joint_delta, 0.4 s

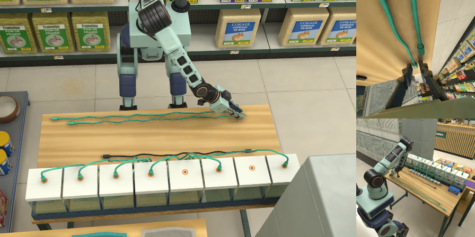R joints 6 57 33 116 83 17 19, 408 356 823, -1 71 -71, -100 -1 0, 23. Torso joints 373. Camera 1407 -89 2280, -56 10 -82, 9 99 6

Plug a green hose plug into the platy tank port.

R493498493496488503519477
